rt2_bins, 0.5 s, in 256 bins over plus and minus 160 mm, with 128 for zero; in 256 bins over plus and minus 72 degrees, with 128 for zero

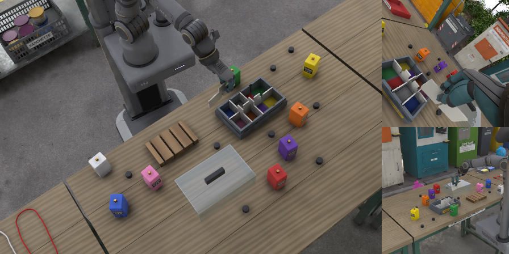R 489 155 188, 0 0 -100, 95 31 0, 0, tips 13 33 104, 20 45 105, 5 45 105. Base. Camera 1204 -217 1285, -50 16 -85, 46 88 -10

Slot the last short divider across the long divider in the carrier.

0 125 177 128 127 129 197 254 128 128 128 128 128 128 128 128 128 128 128 128
